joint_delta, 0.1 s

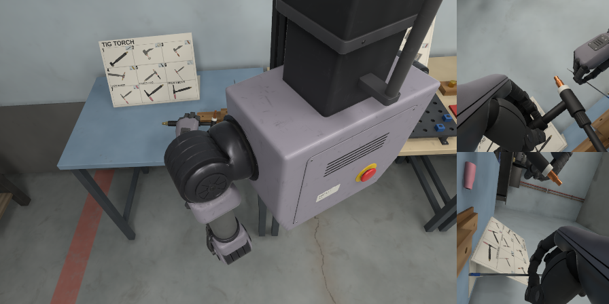R joints 2 -1 98 76 -32 -134, 605 -136 999, 97 -4 -26, 15 89 42, 0, tips 15 40 108, 21 51 109, 5 44 64, -12 42 57, -28 39 52. L joints -7 -5 108 74 -36 -80, 527 81 999, 72 -41 -56, -43 37 -83, 14, tips 16 -31 124, 22 -60 126, 5 -60 125, -12 -59 122, -30 -55 109. Torso joints 572. Base. Camera -263 293 1803, 58 -24 -78, -46 -88 -7

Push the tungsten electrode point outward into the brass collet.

R508508523550458557500t501503498i500497498m500500502r500500501l500501501 L500499500499500500486t505462482i498524489m500511495r499503499l500500500 B500500500
